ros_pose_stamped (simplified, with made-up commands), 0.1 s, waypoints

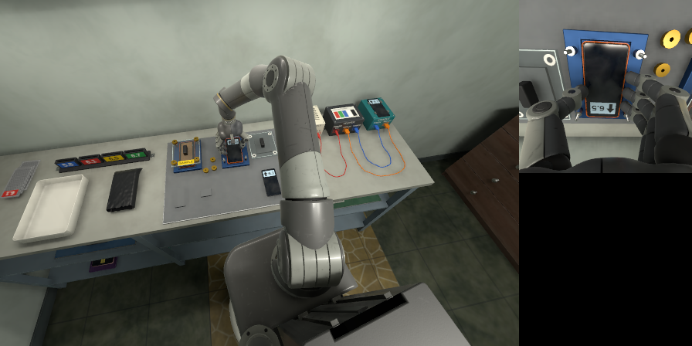R 701 2 57, 1 1 -100, 22 98 1, 61, tips 0 -43 176, 30 41 178, 0 41 178, -30 41 178. Camera 5 131 894, 50 -20 -84, -36 -93 0
pose: {position: {x: 0.7010, y: 0.0025, z: 0.0572}, orientation: {x: 0.109, y: 0.994, z: 0.006, w: 0.002}}
gripper: {position: 0.0606}
thumb: {thumb_x: 0.0000, thumb_y: -0.0430, thumb_z: 0.1757}
index: {index_x: 0.0303, index_y: 0.0410, index_z: 0.1778}
middle: {middle_x: 0.0000, middle_y: 0.0409, middle_z: 0.1776}
ring: {ring_x: -0.0303, ring_y: 0.0408, ring_z: 0.1776}

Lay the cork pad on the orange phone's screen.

pose: {position: {x: 0.7009, y: 0.0024, z: 0.0633}, orientation: {x: 0.108, y: 0.994, z: 0.006, w: 0.002}}
gripper: {position: 0.0608}
thumb: {thumb_x: 0.0000, thumb_y: -0.0434, thumb_z: 0.1759}
index: {index_x: 0.0303, index_y: 0.0413, index_z: 0.1778}
middle: {middle_x: 0.0000, middle_y: 0.0413, middle_z: 0.1777}
ring: {ring_x: -0.0303, ring_y: 0.0412, ring_z: 0.1776}
